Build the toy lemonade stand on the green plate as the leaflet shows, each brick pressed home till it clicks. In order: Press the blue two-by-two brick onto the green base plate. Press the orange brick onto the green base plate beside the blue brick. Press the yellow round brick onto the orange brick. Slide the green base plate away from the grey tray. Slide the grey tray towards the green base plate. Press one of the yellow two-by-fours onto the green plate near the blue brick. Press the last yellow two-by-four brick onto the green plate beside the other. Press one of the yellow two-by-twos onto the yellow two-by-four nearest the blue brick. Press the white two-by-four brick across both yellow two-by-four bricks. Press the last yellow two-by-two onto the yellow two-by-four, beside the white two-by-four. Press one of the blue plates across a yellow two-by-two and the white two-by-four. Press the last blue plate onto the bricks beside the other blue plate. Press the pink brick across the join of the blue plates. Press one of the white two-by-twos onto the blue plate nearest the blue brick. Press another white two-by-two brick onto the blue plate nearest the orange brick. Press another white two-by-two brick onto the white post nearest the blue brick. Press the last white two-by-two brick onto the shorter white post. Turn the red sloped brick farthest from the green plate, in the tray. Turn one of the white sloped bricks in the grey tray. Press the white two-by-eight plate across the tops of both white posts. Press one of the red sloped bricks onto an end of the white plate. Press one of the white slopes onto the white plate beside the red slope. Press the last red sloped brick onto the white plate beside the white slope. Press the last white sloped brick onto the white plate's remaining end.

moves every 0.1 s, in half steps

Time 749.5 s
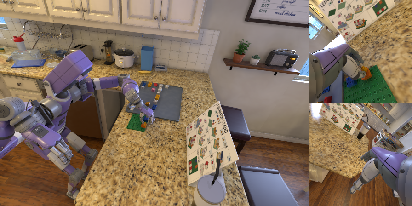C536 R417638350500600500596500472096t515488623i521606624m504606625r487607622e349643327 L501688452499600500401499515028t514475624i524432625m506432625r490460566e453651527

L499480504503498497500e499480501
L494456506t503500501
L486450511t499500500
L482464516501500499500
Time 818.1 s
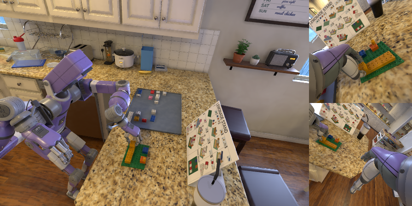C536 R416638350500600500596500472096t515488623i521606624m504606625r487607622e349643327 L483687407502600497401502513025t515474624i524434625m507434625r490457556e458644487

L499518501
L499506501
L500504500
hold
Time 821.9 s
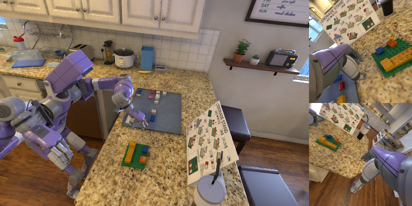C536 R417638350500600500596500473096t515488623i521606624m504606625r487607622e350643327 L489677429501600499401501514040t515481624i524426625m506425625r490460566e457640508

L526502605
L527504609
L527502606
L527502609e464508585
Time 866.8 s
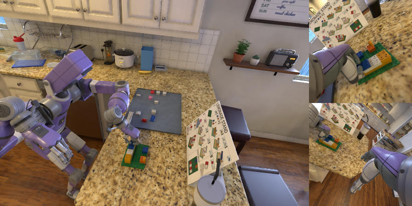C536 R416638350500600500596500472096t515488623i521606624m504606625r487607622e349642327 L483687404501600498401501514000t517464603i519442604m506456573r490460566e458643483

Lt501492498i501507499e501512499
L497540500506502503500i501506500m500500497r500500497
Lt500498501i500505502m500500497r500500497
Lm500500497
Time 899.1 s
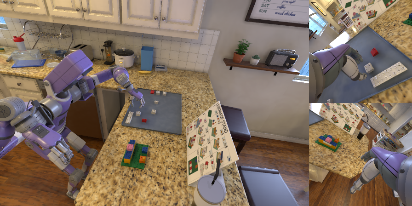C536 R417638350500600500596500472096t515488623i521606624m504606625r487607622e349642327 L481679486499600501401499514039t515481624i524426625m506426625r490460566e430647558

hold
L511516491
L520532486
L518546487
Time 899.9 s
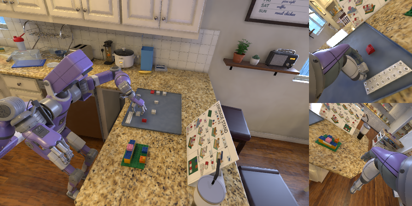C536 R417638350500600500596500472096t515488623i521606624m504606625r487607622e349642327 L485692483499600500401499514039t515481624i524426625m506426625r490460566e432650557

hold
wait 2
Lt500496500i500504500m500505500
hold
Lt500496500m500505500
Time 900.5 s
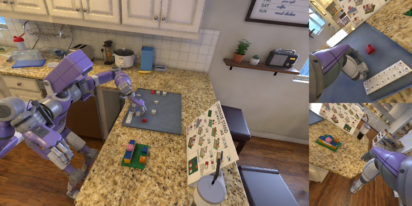C536 R417638350500600500596500472096t515488623i521606624m504606625r487607622e349642327 L485693483499600500401499513036t515479624i524428625m506428625r490460566e431650557

Lt500496500i500504500m500505500
Lm500505500
Lt500501500i500503500m499500500
Lt500499500i500499501m500501500
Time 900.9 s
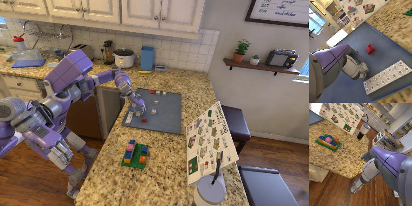C536 R417638350500600500596500472096t515488623i521606624m504606625r487607622e349642327 L485693483499600500401499513030t515477624i524432625m506432626r490460566e431650557

L500502500t501484496i499505499m500507497r500500499
Lt503470490i498513496m500515494r500500497
Lt504462484i498519493m499519491
Li498518494r500500497
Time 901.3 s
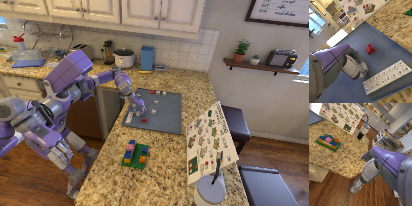C536 R417638350500600500596500472096t515488623i521606624m504606625r487607622e349642327 L485693483499600500401499513025t515474624i524433625m507433625r490460563e431650557

Li498518494m499520492r500500497
Lt504464485i497518494
Lr500500497
hold
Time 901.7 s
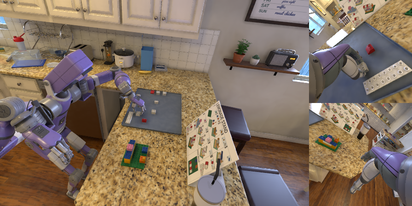C536 R417638350500600500596500472096t515488623i521606624m504606625r487607622e349642327 L485693483500600500401499513025t515474624i524433625m508433625r490460560e431650557

Lm498520491r500499497
L500492500
L500474500
L500458489r500499498
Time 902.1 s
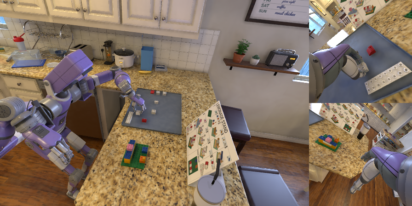C536 R417638350500600500596500472096t515488623i521606624m504606625r487607622e349642327 L485690483499600500401499514025t515474624i523433625m507433625r490459558e432649557

L500446472
L498446445
Re500502500 L498460417r500499499e558472436
L497472398501500499500e566472416
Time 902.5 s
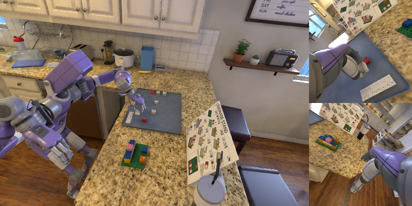C536 R417638350500600500596500472096t515488623i521606624m504606625r487607622e349642327 L485679469499600500401499513025t515474624i523433625m507433625r490458556e440645547

L495480391e562474409
Re504504499 L495486391
L495486388499500499500
L497486390
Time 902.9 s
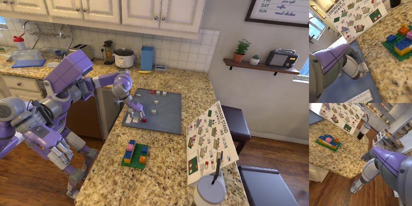C536 R417638350500600500596500473096t515488623i521606624m504606625r487607622e349643327 L484676448500600500401500513025t515474624i523433625m507433625r490457555e453640525

L497484393
L495486391e519478395
L495486397
L495488402
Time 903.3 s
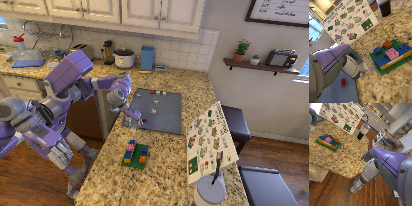C536 R417638350500600500596500472096t515488623i521606624m504606625r487607622e349642327 L483672421500600500401500513025t515474624i523433625m507433625r490457555e457636502

L497494418497502497500
L498500436
L498508453499500499500
L498510470
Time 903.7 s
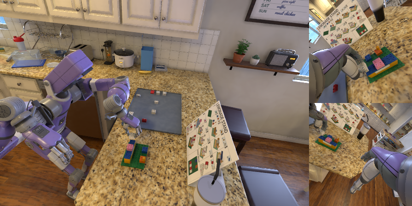C536 R417638350500600500596500472096t515488623i521606624m504606625r487607622e349642327 L482673408501600500401501514025t515474624i523433625m507433625r490457555e457636488

L499508487
hold
hold
hold
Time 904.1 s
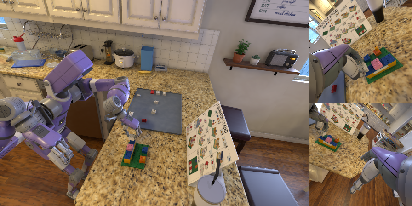C536 R417638350500600500596500472096t515488623i521606624m504606625r487607622e349642327 L482673408501600499401501514025t515474624i523433625m507433625r490457555e457636486

L503506500501502499500
L504514499503504500500
L501522499e501506501
L501526499e501508501
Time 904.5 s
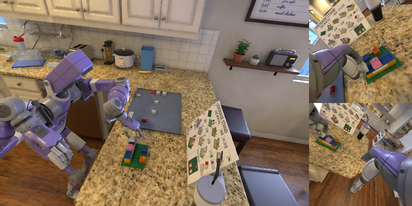C536 R417638350500600500596500472096t515488623i521606624m504606625r487607622e349642327 L482677407501600501401501516025t515474624i523433625m507433625r490457555e457637486

L500522500e501506501
L500514500
L500506500
L500506500
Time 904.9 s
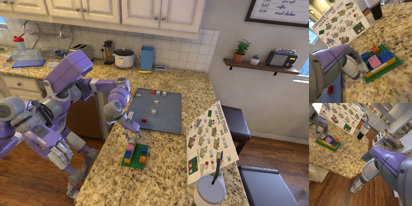C536 R417638350500600500596500472096t515488623i521606624m504606625r487607622e349642327 L482680407501600501401501515025t515474624i523433625m507433625r490457555e457638487

hold
hold
L501502501500502500500t505463484i498517494m498521490
hold
hold
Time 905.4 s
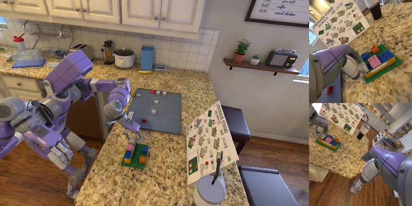C536 R417638350500600500596500472096t515488623i521606624m504606625r487607622e349642327 L483680407501600501401501516025t515474624i524433625m507434625r490457555e457639487

L500504500
hold
L501504501
hold
L503506500
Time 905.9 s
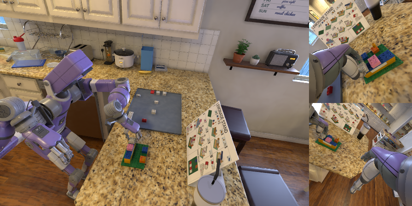C536 R417638350500600500596500472096t515488623i521606624m504606625r487607622e349642327 L483680407501600500401501517025t515474624i524433625m506434625r490457555e457639487

L500510500
L500514500
L501518501
L501522501
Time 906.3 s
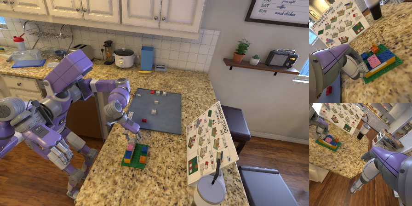C536 R417638350500600500596500472096t515488623i521606624m504606625r487607622e349642327 L483681407502600500401502516025t515474624i524433625m506434625r490457555e458640487

L500522500
L500524500
L500526500t504463484i498518494m499519492
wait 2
L501514501t502480495i499509498m500510497
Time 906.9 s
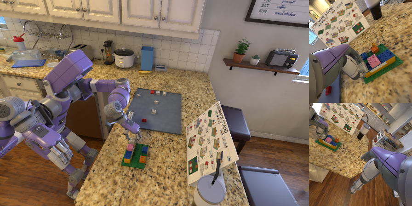C536 R417638350500600500596500472096t515488623i521606624m504606625r487607622e349642327 L483681407502600500401502516025t515473624i524433625m506434625r490457555e458640487

L500504500t501500500i499500500m500501500
L500502500t500501500i500499500m500499500
L500500500t500501500i500498500m500499500
L499498501t500501500i500498500m500498500
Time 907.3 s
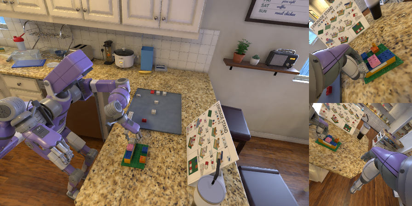C536 R417638350500600500596500472096t515488623i521606624m504606625r487607622e349642327 L483681407501600501401501516030t515476624i524431625m506432625r490457555e458640487

L500494500t500502500i500498500m500498500
L500482500t500506500i500494500m500494500r500501504
L500470500t500505500r500501505
L503462508t500503500i500497500r500501505
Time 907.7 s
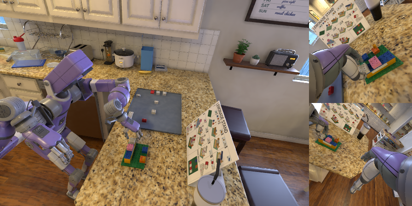C536 R417638350500600500596500472096t515488623i521606624m504606625r487607622e349642327 L483677407501600500401501516039t515481624i524426625m506427625r490458558e457638487

L507460521m500499500r500501506
L516470547r500501505e500482540
L523484571500498500500t500499500r500501504e502492566
L527496589e500502582
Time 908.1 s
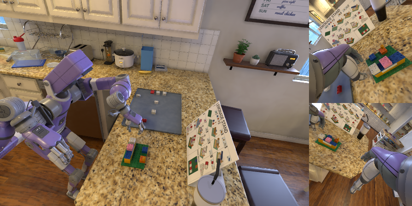C536 R417638349500600500596500472096t515488623i521606624m504606625r487607622e349642327 L486671417502600500401502516041t515481624i524425625m506426625r490459565e457635496

L532506596501498501500r500500501e496508589
L533510597501496501500r500500501
L532512599
L530512597500496503500
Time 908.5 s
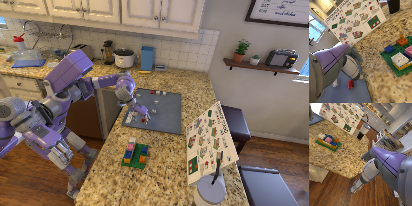C536 R417638350500600500596500472096t515488623i521606624m504606625r487607622e349642327 L493673439501600501401501514040t515481624i524425625m506426625r490460566e456638516

L533510600
L533510597500498500500e471512578
L533512597500496500500e468510572
L533510600e466516568
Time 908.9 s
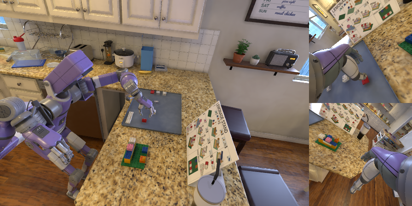C536 R417638350500600500596500472096t515488623i521606624m504606625r487607622e350643327 L500675460500600500401500511040t515481624i524425625m506426625r490460566e450642533

L532510599501498501500e465514561
L532512596501496501500e463512557
L530510589500496500500e466512548
L524508578e470510538
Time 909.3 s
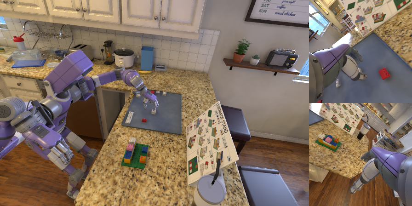C536 R417638350500600500596500472096t515488623i521606624m504606625r487607622e349643327 L507677481500600501400500509040t515481624i524425625m506426625r490460566e442645545

L522506566500498500500
L517506554
L513504538500498500500
L506502520
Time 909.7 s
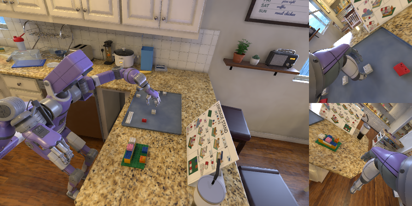C536 R417638350500600500596500472096t515488623i521606624m504606625r487607622e349642327 L511679493500600500400499508040t515481624i524425625m506426625r490460566e438646551

hold
hold
hold
L510518493
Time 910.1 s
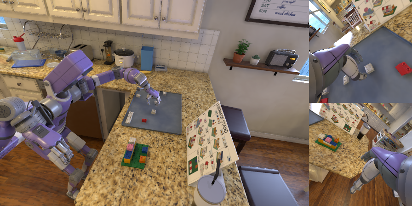C536 R417638350500600500596500472096t515488623i521606624m504606625r487607622e349642327 L511679494500600500400500507040t515481624i524425625m506426625r490460566e437646551

L518536487
L517548489
L510554493
L506546497
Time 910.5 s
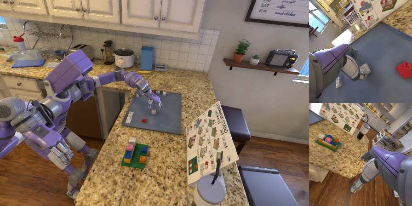C536 R417638350500600500596500472096t515488623i521606624m504606625r487607622e349642327 L514690492499600501400499507040t515481624i524425625m506426625r490460566e439650549

L501534499
L500518500
hold
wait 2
Lt500496500i500504500m500505500
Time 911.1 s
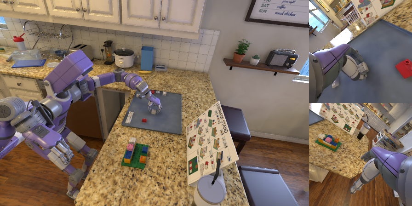C536 R417638350500600500596500472096t515488623i521606624m504606625r487607622e349642327 L514693492500600501400500507040t515481624i524425625m506426625r490460566e439651549

hold
Lt500496500i500504500m500505500
Lt500496500i500504500m500505500
Li500504500m500505500
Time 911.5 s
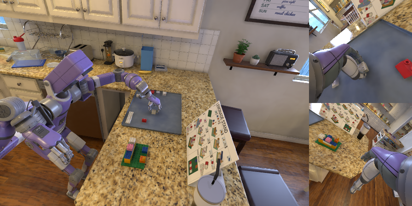C536 R417638350500600500596500472096t515488623i521606624m504606625r487607622e349642327 L514693492500600501400500507031t515477624i524430625m506431625r490460566e439651549

Lt500501500i500504500m500501500
Lt499500500i500499500m500501499
Lt501485497i499505499m500507497r500500499
Lt503470490i498512496m499514494r500500497
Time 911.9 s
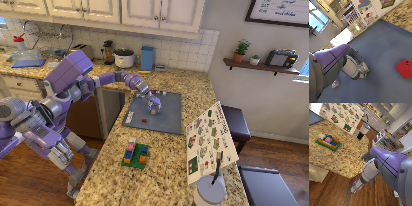C536 R417638350500600500596500472096t515488623i521606624m504606625r487607622e349642327 L514693492500600501400500507029t515476624i524432625m507433625r490460566e439651549

Lt504461484i498519494m499519492
Lr500500497
Li498519494m499520492r500500497
hold
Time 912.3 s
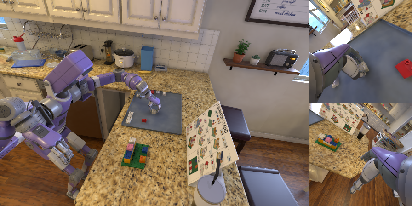C536 R417638350500600500596500472096t515488623i521606624m504606625r487607622e349642327 L514693492500600501400499507025t515473624i524433625m507433625r490460562e439651549

Lr500500497
hold
Lr500499497
L500492500
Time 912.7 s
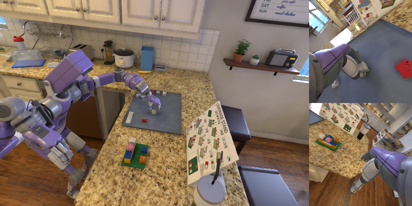C536 R417638350500600500596500472096t515488623i521606624m504606625r487607622e349642327 L514693492499600501400499507025t515473624i524433625m506433625r490459558e439651549

L500478500e497486503
L497462492r500499498
L494448480
L486448458500502500500
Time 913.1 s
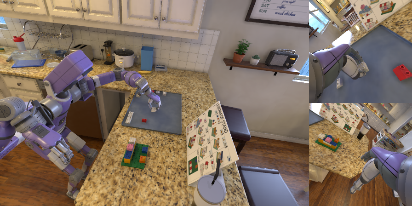C536 R417638350500600500596500472096t515488623i521606624m504606625r487607622e350643327 L514685490500600500400499507025t515473624i524433625m506433625r490458556e440648548

L478456431
L471470412500502500500
L470480405e534482452
L468486404499502499500e532480445
